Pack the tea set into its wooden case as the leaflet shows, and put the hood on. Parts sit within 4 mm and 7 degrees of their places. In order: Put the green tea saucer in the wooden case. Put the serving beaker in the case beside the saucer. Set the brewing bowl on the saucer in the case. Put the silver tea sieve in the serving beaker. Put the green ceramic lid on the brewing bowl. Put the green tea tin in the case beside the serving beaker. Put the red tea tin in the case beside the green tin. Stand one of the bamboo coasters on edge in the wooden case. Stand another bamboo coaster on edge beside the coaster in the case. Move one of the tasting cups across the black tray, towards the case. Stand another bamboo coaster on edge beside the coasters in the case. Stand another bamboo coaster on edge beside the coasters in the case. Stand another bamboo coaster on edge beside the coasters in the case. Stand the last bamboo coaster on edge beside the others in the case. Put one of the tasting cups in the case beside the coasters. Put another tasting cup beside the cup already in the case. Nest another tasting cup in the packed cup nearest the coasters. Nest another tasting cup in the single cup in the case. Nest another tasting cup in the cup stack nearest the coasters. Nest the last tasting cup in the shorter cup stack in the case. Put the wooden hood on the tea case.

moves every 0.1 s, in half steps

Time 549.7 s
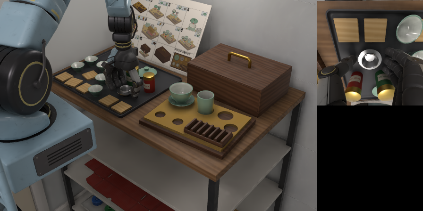C534 R462706578497600502430496571076t500450676i530549678m500549678r470549678e459534521

Rt500509500i500491500m500491500r500491500
Rt500505500i500495500m500495500r500495500
Rt500505500i500495500m500495500r500495500
Rt500501500i500499500m500499500r500499500
Rt500504499i500499500m500498500r500498500
Rt500505499i500499500m500497500
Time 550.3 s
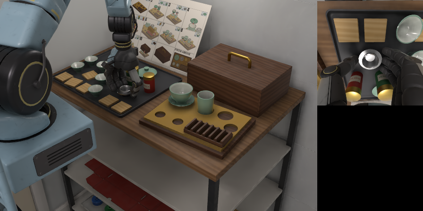C534 R462706578497600502430496571065t500455676i530542678m500544678r470541678e459534521

R500496500500502500500t500506499i500498500m500496500r500498500
R500476500500504500500
R504450499500506500500i500498500m500494500r500498500
R515424492500512500500m500493499r500498499
R531410482500520500500i500498500
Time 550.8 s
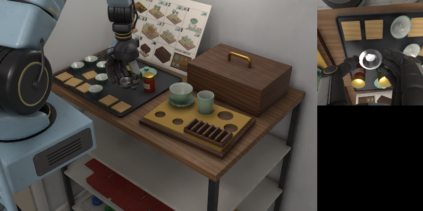C534 R464694577498600503435496576063t500457676i530539678m500544678r470539678e458528516

R552414473500526500500
R569428463498528502500
R584448457498530502500
R591464452500530500500
R594478448500532500500
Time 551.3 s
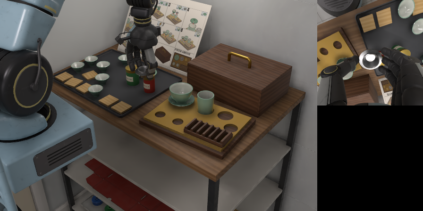C534 R482680568498600503455496589063t500457676i530538678m500544678r470538677e463516501

R596486448500532500500
R600494449498532500500
R598496448498530500500
R596498448500530500500e533502478
R598500448500530500500
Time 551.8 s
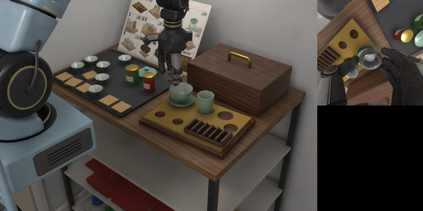C534 R510678554499600504484496599063t500457676i530538678m500544678r470538677e473515494

R598500448500530500500
R598502448498528498500
R589506451500524498500
R578510458500520500500
R554520473500514500500
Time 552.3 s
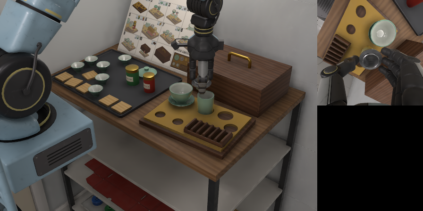C534 R533679542499600503507497600063t500457676i530538678m500544678r470538677e484518488

R528528486500508500500
R506520497
hold
R498498500500500498500
R500500500
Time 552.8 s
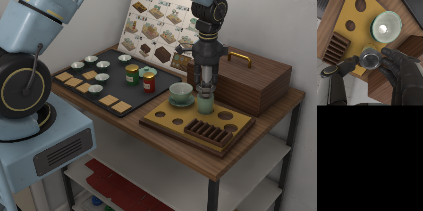C534 R535683541500600504509496600063t500457676i530538678m500544678r470538677e487520489

hold
hold
hold
R500508498502500502500
R501516494503500504500
